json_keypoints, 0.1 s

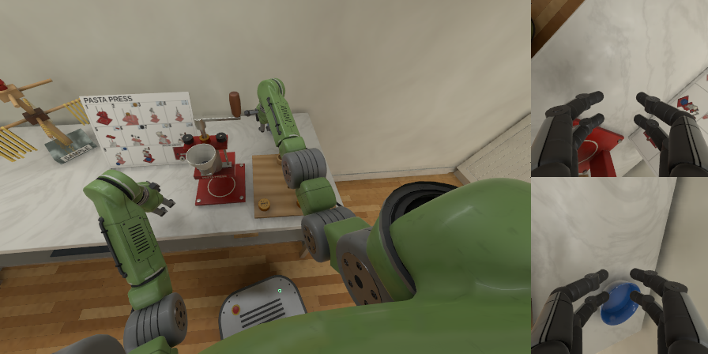R 775 -254 105, 50 -4 -87, 86 -6 50, 30, tips 18 -23 146, 18 23 147, -18 23 147, -18 -24 146. L 522 225 79, 45 2 -89, 75 53 39, 45, tips 19 31 147, 18 -30 147, -18 -31 147, -18 30 147. Base. Camera 103 -25 637, 56 -20 -81, -34 -94 0
{"right": {"points": [715.2, -248.4, 209.0, 753.8, -252.0, 92.7, 796.6, -255.1, 117.6], "thumb": [18.1, -22.7, 146.3], "index": [18.4, 22.9, 146.5], "middle": [-18.4, 23.0, 146.5], "ring": [-18.4, -23.6, 146.5]}, "left": {"points": [468.0, 222.2, 186.4, 546.1, 242.1, 91.7, 497.1, 207.5, 66.4], "thumb": [18.5, 30.8, 146.9], "index": [18.4, -30.4, 146.9], "middle": [-18.4, -30.6, 146.8], "ring": [-18.4, 30.3, 146.7]}, "base": [0.0, 0.0, 0.000]}

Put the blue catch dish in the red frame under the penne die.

{"right": {"points": [706.5, -271.9, 209.1, 744.5, -277.1, 92.6, 787.6, -282.1, 117.7], "thumb": [18.1, -22.9, 146.3], "index": [18.4, 22.9, 147.0], "middle": [-18.4, 22.5, 146.5], "ring": [-18.4, -23.3, 146.4]}, "left": {"points": [468.0, 222.2, 186.3, 546.3, 242.3, 91.7, 496.9, 207.4, 66.2], "thumb": [18.4, 31.3, 146.8], "index": [18.4, -30.8, 146.5], "middle": [-18.4, -30.9, 146.8], "ring": [-18.4, 30.4, 146.7]}, "base": [0.1, -0.1, 0.000]}
